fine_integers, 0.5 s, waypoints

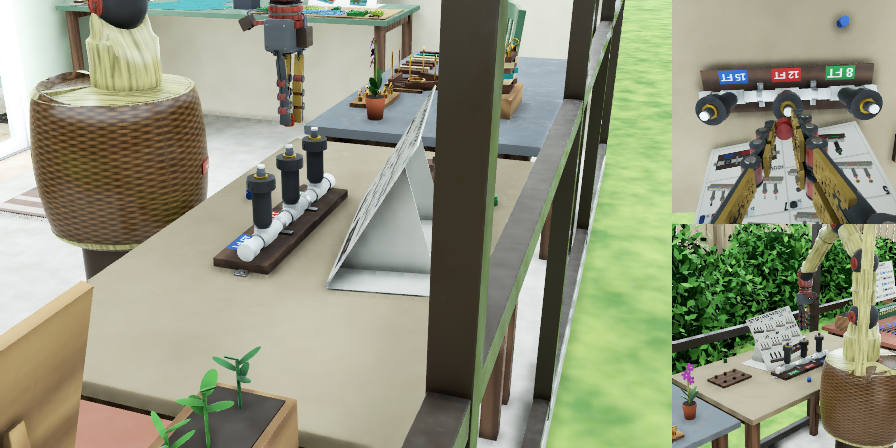R 444 -290 242, 0 -1 -100, 27 96 -1, 18. Base. Camera 667 -1770 633, -8 92 -38, 100 9 -1
44400,-28995,24164,-4229,-31118,121,1818,0,0,0

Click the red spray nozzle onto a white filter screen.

44245,-28326,22876,-4226,-31086,-9,971,3,5,1
